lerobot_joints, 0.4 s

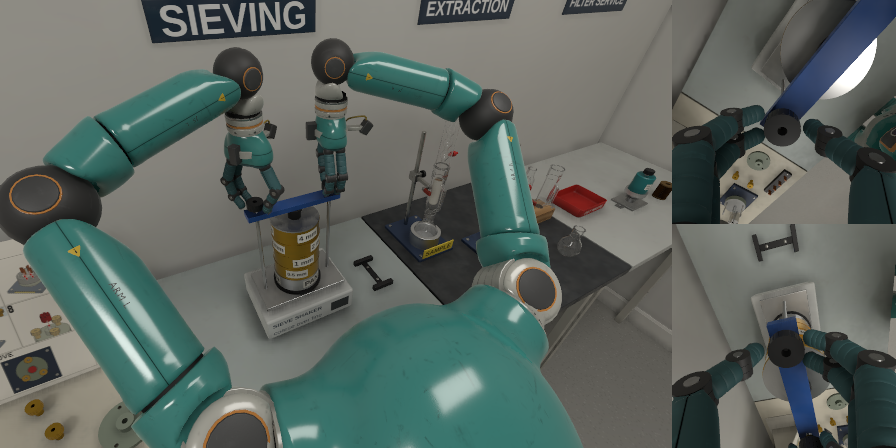R joints 152 58 -84 90 -54 103 78, 457 -84 331, 0 1 -100, -98 18 1, 35, tips 0 -27 146, 12 25 146, -12 25 146. L joints 152 56 -83 90 -55 103 -75, 455 74 330, 0 0 -100, -82 -58 0, 35, tips 0 26 145, 12 -26 147, -12 -25 146. Torso joints 361. Base. Camera -99 218 729, 67 -39 -63, -48 -88 4
{"right_j1.pos": 152.0, "right_j2.pos": 58.0, "right_j3.pos": -83.8, "right_j4.pos": 89.9, "right_j5.pos": -54.4, "right_j6.pos": 102.7, "right_j7.pos": 78.2, "right_grip.pos": 28, "right_thumb_x.pos": 0.0, "right_thumb_y.pos": -26.9, "right_thumb_z.pos": 145.8, "right_index_x.pos": 11.5, "right_index_y.pos": 25.2, "right_index_z.pos": 146.4, "right_middle_x.pos": -11.5, "right_middle_y.pos": 24.9, "right_middle_z.pos": 146.2, "left_j1.pos": 152.2, "left_j2.pos": 56.5, "left_j3.pos": -83.5, "left_j4.pos": 89.8, "left_j5.pos": -54.6, "left_j6.pos": 102.6, "left_j7.pos": -75.3, "left_grip.pos": 28, "left_thumb_x.pos": 0.0, "left_thumb_y.pos": 26.5, "left_thumb_z.pos": 145.4, "left_index_x.pos": 11.5, "left_index_y.pos": -25.7, "left_index_z.pos": 147.1, "left_middle_x.pos": -11.5, "left_middle_y.pos": -25.2, "left_middle_z.pos": 146.4, "t1.pos": 360.6, "forward.pos": 0.0, "left.pos": 0.0, "turn_left.pos": 0.0}

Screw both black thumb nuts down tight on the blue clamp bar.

{"right_j1.pos": 147.2, "right_j2.pos": 57.6, "right_j3.pos": -76.2, "right_j4.pos": 90.4, "right_j5.pos": -57.6, "right_j6.pos": 105.9, "right_j7.pos": 27.2, "right_grip.pos": 28, "right_thumb_x.pos": 0.0, "right_thumb_y.pos": -26.6, "right_thumb_z.pos": 145.7, "right_index_x.pos": 11.5, "right_index_y.pos": 25.0, "right_index_z.pos": 146.3, "right_middle_x.pos": -11.5, "right_middle_y.pos": 25.2, "right_middle_z.pos": 146.2, "left_j1.pos": 158.3, "left_j2.pos": 56.3, "left_j3.pos": -92.9, "left_j4.pos": 89.4, "left_j5.pos": -50.7, "left_j6.pos": 98.4, "left_j7.pos": -24.1, "left_grip.pos": 28, "left_thumb_x.pos": 0.0, "left_thumb_y.pos": 25.8, "left_thumb_z.pos": 145.3, "left_index_x.pos": 11.5, "left_index_y.pos": -25.5, "left_index_z.pos": 147.0, "left_middle_x.pos": -11.5, "left_middle_y.pos": -24.9, "left_middle_z.pos": 146.3, "t1.pos": 360.6, "forward.pos": -0.1, "left.pos": 0.0, "turn_left.pos": 0.0}
